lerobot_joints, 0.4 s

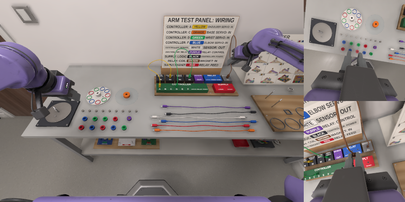R joints 121 46 46 61 -49 -58 27, 717 -436 193, 55 1 -83, -8 -99 -6, 11. L joints 169 76 35 132 -50 -100 80, 422 290 245, 37 0 -93, 0 -100 0, 21. Torso joints 686. Head 0 52. Camera 126 0 595, 62 0 -78, 0 -100 0
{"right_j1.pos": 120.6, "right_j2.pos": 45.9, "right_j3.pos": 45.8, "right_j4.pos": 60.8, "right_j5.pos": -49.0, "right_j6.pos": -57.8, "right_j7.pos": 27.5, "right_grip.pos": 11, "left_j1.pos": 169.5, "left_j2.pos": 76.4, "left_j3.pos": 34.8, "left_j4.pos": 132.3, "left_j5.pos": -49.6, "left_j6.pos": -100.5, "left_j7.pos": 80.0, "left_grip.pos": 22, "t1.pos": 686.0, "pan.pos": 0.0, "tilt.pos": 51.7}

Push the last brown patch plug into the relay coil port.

{"right_j1.pos": 106.1, "right_j2.pos": 44.4, "right_j3.pos": 47.7, "right_j4.pos": 56.4, "right_j5.pos": -57.0, "right_j6.pos": -37.4, "right_j7.pos": 16.6, "right_grip.pos": 0, "left_j1.pos": 169.6, "left_j2.pos": 76.4, "left_j3.pos": 34.8, "left_j4.pos": 132.3, "left_j5.pos": -49.4, "left_j6.pos": -100.6, "left_j7.pos": 80.1, "left_grip.pos": 22, "t1.pos": 685.2, "pan.pos": -0.1, "tilt.pos": 51.7}
